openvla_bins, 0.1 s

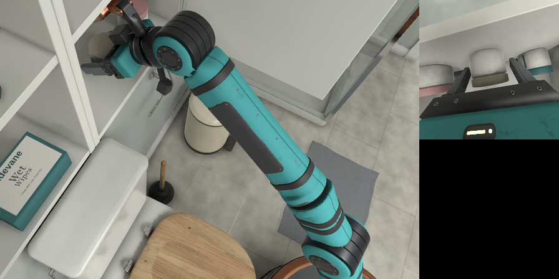R -216 -176 795, -78 -8 62, -43 79 -44, 86. Camera 1189, 13 -43 -89

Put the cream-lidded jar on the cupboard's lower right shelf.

132 129 127 128 128 128 200
